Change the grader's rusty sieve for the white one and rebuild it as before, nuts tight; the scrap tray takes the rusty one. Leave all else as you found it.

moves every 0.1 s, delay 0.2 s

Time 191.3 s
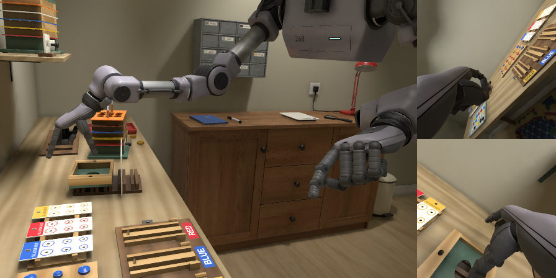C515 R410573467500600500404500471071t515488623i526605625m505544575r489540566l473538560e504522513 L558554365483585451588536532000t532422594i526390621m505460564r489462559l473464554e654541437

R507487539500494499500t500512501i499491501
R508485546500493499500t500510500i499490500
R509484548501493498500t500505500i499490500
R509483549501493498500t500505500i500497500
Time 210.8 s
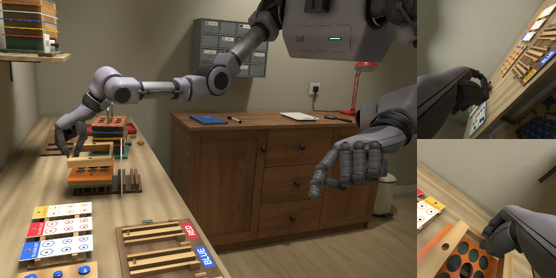C515 R410573467500600501404500471001t515537624i521554626m505553625r488543556l472540551e504522513 L558554365483585451588536532000t532422594i526390621m505460564r489462559l473464554e654541437

R500502500
R501510501499501500500
R501518501
R501519501
R500512500t506534482i498480490m500484490
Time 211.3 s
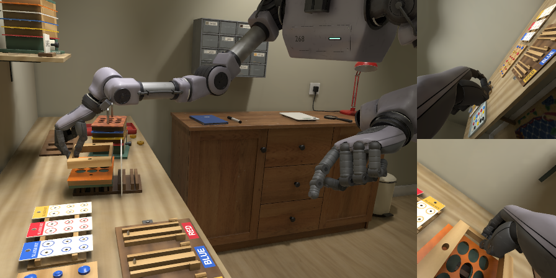C515 R410576467500600500404500472001t515537624i521554626m505553625r488543556l472540551e504522513 L558554365483585451588536532000t532422594i526390621m505460564r489462559l473464554e654541437

R499506500t502513496i499493497m500494497
Rt500499500i500501500m500501500
hold
Rt500500499i500501500m500501500
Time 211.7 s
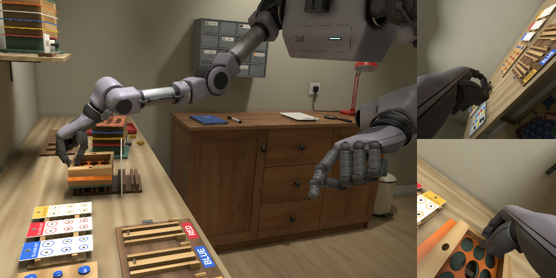C515 R410580467500600500404500472003t515536624i521554626m505554625r488543556l472540551e504522513 L558554365483585451588536532000t532422594i526390621m505460564r489462559l473464554e654541437

Ri500501500m500501500
Rt500498500i500503500m500503500
Rt500494500i501508499m500507499r500499503l500499502
Rt500491500i501510499m500510500r500498506l500499504
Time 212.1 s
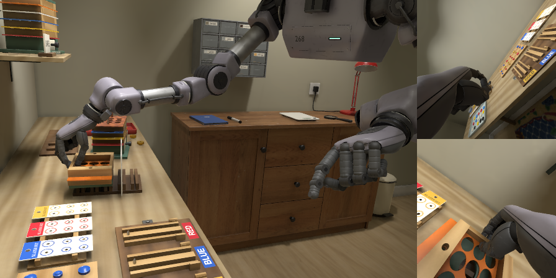C515 R410581468500600500404500472008t515534624i521557626m505556625r488543556l472540551e504522513 L558554365483585451588536532000t532422594i526390621m505460564r489462559l473464554e654541437

Rt500494500r500497507l500499504
Rr500499506l500499505
Rr500500504l500499504
R500497500l500499504
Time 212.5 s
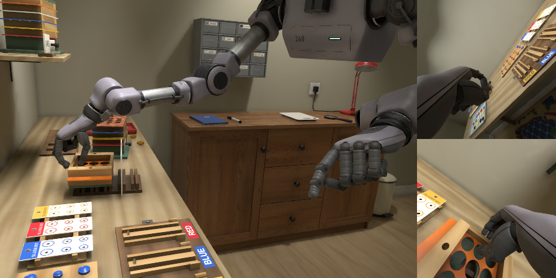C515 R410581468500600500404500472024t515527624i522566625m505566625r489540562l473539555e504522513 L558554365483585451588536532000t532422594i526390621m505460564r489462559l473464554e654541437

R500485499r500500502l500499502
R500473499
R500468500
R500472501
